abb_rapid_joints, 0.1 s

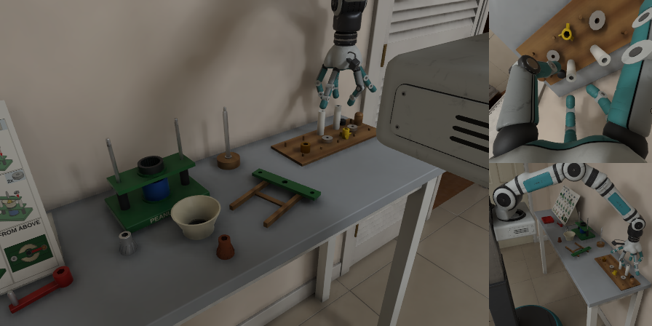R joints 26 62 73 0 46 -30, 640 -284 954, -1 0 -100, 100 6 -1, 60, tips 0 -38 146, 113 -37 129, 22 31 147, -22 31 146, -108 -35 133. Torso joints 863. Base. Camera -6 458 1288, 74 -46 -49, -55 -83 -4
MoveAbsJ [26.1,61.7,72.8,0.2,45.7,-29.9], vmax, fine, tool0;
g_MoveTo 59.7;
Set_thumb [0.0,-37.9,146.4];
Set_index [112.7,-36.6,129.2];
Set_middle [22.2,30.7,146.6];
Set_ring [-22.2,30.7,146.5];
Set_little [-108.1,-35.0,133.5];
Set_torso [863.1];
Set_base [0.0,0.0,0.0];

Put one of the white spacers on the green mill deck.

MoveAbsJ [26.1,61.8,72.9,0.0,45.2,-29.7], vmax, fine, tool0;
g_MoveTo 59.9;
Set_thumb [0.0,-38.0,146.4];
Set_index [112.4,-36.4,129.7];
Set_middle [21.6,29.9,146.5];
Set_ring [-21.9,30.0,146.4];
Set_little [-112.6,-36.4,128.9];
Set_base [0.0,0.1,0.0];
